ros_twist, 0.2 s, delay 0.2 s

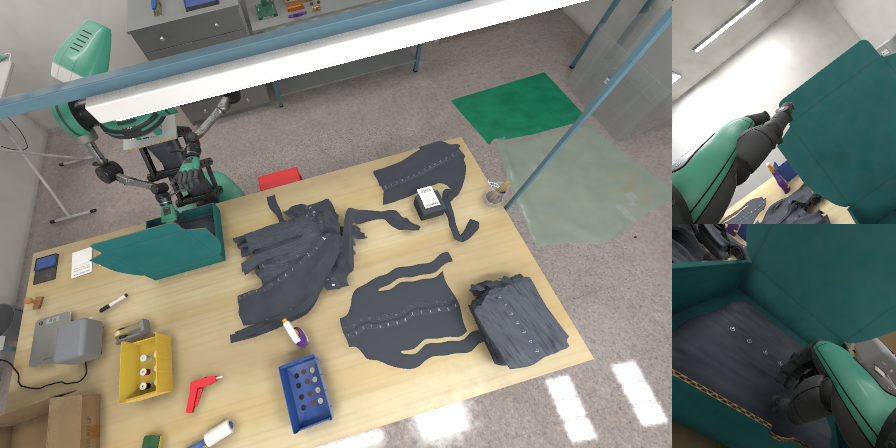R 509 57 40, 23 1 -97, 97 1 23, 16, tips 15 31 125, 21 62 126, 4 62 125, -13 63 121, -27 65 109. L 538 262 352, 70 -13 -70, -69 12 -71, 0, tips 64 -95 79, 23 -80 105, 5 -84 111, -13 -79 106, -32 -68 91. Base. Camera 1426 761 1450, -44 5 -90, 26 96 -8

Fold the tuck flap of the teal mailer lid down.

right_twist: {linear: {x: 0.031, y: -0.017, z: 0.207}, angular: {x: 0.03, y: -0.39, z: 0.00}}
right_gripper: {position: 0.027}
right_thumb: {thumb_x: 0.000, thumb_y: -0.038, thumb_z: 0.001}
right_index: {index_x: 0.000, index_y: 0.040, index_z: 0.000}
right_middle: {middle_x: -0.001, middle_y: 0.042, middle_z: 0.001}
right_ring: {ring_x: 0.000, ring_y: 0.040, ring_z: 0.000}
right_little: {little_x: 0.000, little_y: 0.035, little_z: 0.000}
left_twist: {linear: {x: 0.000, y: 0.000, z: 0.000}, angular: {x: 0.00, y: 0.00, z: 0.00}}
left_gripper: {position: 0.000}
left_thumb: {thumb_x: 0.000, thumb_y: 0.000, thumb_z: 0.000}
left_index: {index_x: 0.000, index_y: 0.000, index_z: 0.000}
left_middle: {middle_x: 0.000, middle_y: 0.000, middle_z: 0.000}
left_ring: {ring_x: 0.000, ring_y: 0.000, ring_z: 0.000}
left_little: {little_x: 0.000, little_y: 0.000, little_z: 0.000}
cmd_vel: {linear: {x: 0.000, y: 0.000}, angular: {z: 0.00}}
